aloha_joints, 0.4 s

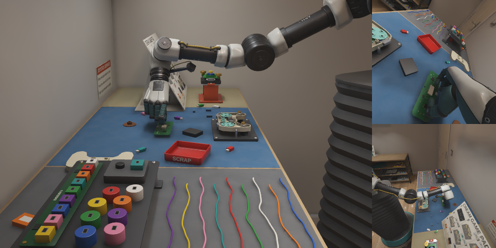R joints 51 31 46 56 -90 -76, 563 -426 21, -1 0 -100, 53 85 0, 21, tips 16 19 109, 17 67 106, 7 43 74, -10 40 65, -21 39 59. Torso joints 337. Base. Camera 1012 551 372, -45 -84 -31, -88 48 0
[0.886, 0.540, 0.803, 0.983, -1.572, -1.328, 0.22, 0.016, 0.019, 0.109, 0.017, 0.067, 0.106, 0.007, 0.043, 0.074, -0.010, 0.040, 0.065, -0.021, 0.039, 0.059, 0.337, 0.000, 0.000, 0.000]

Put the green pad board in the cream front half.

[0.886, 0.541, 0.801, 0.983, -1.572, -1.329, 0.19, 0.017, 0.023, 0.106, 0.017, 0.070, 0.108, 0.006, 0.043, 0.075, -0.009, 0.040, 0.066, -0.021, 0.039, 0.060, 0.337, 0.000, 0.000, 0.000]
